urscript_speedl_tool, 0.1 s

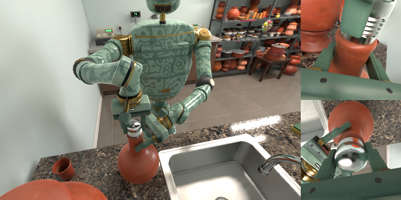R -66 374 336, 0 100 0, -98 0 -19, 53. L -72 445 333, -84 20 -50, -51 0 86, 57. Camera 655, -2 60 80, 100 3 0

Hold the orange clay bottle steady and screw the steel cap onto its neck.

speedl(in_tool([0.000, 0.000, 0.000, 0.00, 0.00, 0.00]), a=5) # right
rq_move(156) # right
speedl(in_tool([0.000, 0.000, 0.000, 0.00, 0.00, 0.00]), a=5) # left
rq_move(147) # left
